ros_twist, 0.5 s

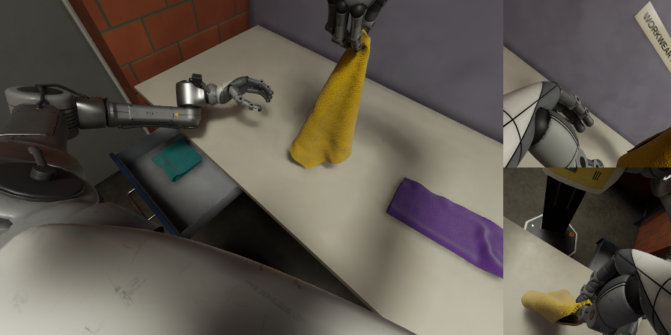R 549 0 1238, 39 -18 -90, -79 44 -43, 0, tips 18 45 133, 24 61 135, 6 57 134, -11 54 131. L 615 190 988, -18 -97 -13, -98 19 -7, 47, tips 13 -19 134, 25 -82 135, 7 -82 135, -12 -83 131. Base. Head 22 58. Camera 120 28 1430, 49 20 -85, 37 -93 0

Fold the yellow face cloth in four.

right_twist: {linear: {x: -0.008, y: -0.001, z: 0.000}, angular: {x: -0.06, y: -0.07, z: 0.51}}
right_gripper: {position: 0.000}
right_thumb: {thumb_x: 0.000, thumb_y: 0.000, thumb_z: 0.000}
right_index: {index_x: 0.000, index_y: 0.000, index_z: 0.000}
right_middle: {middle_x: 0.001, middle_y: -0.002, middle_z: 0.001}
right_ring: {ring_x: 0.000, ring_y: -0.002, ring_z: 0.000}
left_twist: {linear: {x: 0.016, y: -0.042, z: -0.005}, angular: {x: -0.20, y: 0.16, z: 0.04}}
left_gripper: {position: 0.047}
left_thumb: {thumb_x: 0.000, thumb_y: 0.000, thumb_z: 0.000}
left_index: {index_x: 0.000, index_y: 0.000, index_z: 0.000}
left_middle: {middle_x: 0.000, middle_y: 0.000, middle_z: 0.000}
left_ring: {ring_x: 0.000, ring_y: 0.000, ring_z: 0.000}
cmd_vel: {linear: {x: 0.000, y: 0.000}, angular: {z: 0.000}}
head: {pan: 0.00, tilt: 0.00}
